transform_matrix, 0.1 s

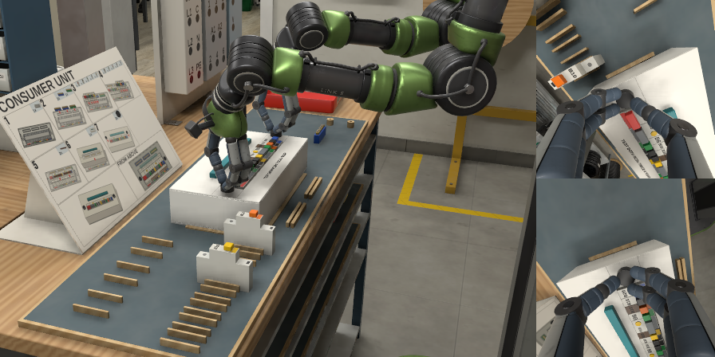R 503 2 995, -1 0 -100, -94 33 1, 10, tips 0 -15 146, 12 14 147, -12 9 144. L 530 297 994, -1 0 -100, 80 -60 -1, 11, tips 0 14 145, 12 -14 147, -12 -14 147. Base. Camera 214 1382 1509, 20 -89 -41, -97 -22 1
right matrix: -0.331 -0.943 -0.010 0.503 -0.943 0.331 0.004 0.002 -0.001 0.011 -1.000 0.995; gripper: 0.010; thumb: 0.000 -0.015 0.146; index: 0.012 0.014 0.147; middle: -0.012 0.009 0.144
left matrix: 0.604 0.797 -0.012 0.530 0.797 -0.604 -0.004 0.297 -0.011 -0.007 -1.000 0.994; gripper: 0.011; thumb: 0.000 0.014 0.145; index: 0.012 -0.014 0.147; middle: -0.012 -0.014 0.147
base: 0.000 0.000 0.000

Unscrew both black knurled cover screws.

right matrix: 0.261 -0.965 -0.003 0.503 -0.965 -0.261 -0.001 0.001 0.001 0.003 -1.000 0.990; gripper: 0.014; index: 0.012 0.014 0.146; middle: -0.012 0.017 0.149
left matrix: 0.046 0.999 -0.001 0.531 0.999 -0.046 -0.001 0.297 -0.001 -0.001 -1.000 0.990; gripper: 0.012; thumb: 0.000 0.015 0.147
